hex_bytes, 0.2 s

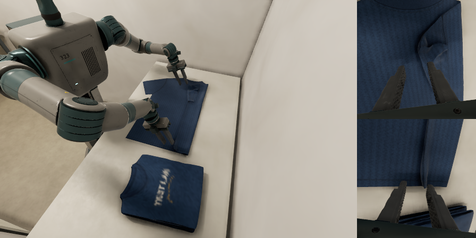R -30 775 497, 39 91 -12, 87 -41 -25, 40. L 64 768 1015, 40 91 -12, 87 -41 -26, 44. Base. Camera 839, 3 76 65, 100 -4 0

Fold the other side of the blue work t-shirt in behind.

8037E57BD813807806B0E7FC7F87C5833801801A84800800800
